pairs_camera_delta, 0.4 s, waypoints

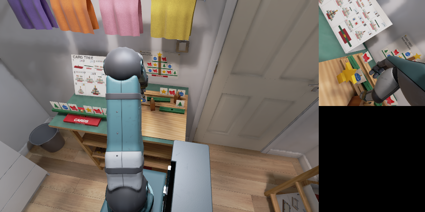R -104 -79 972, 12 66 74, -17 -72 67, 50, tips 15 14 125, 21 79 126, 4 79 125. Base. Head -80 47. Camera 1650, 0 -68 -73

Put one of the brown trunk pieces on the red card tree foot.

position x=-1 y=+0 z=+0 rotation rx=+0.0 ry=+0.2 rz=-0.1 thumb thumb_x=+0 thumb_y=+0 thumb_z=+0 index index_x=+0 index_y=+0 index_z=+0 middle middle_x=+0 middle_y=+0 middle_z=+0 | base forward=-52 left=+0 turn_left=+0.0
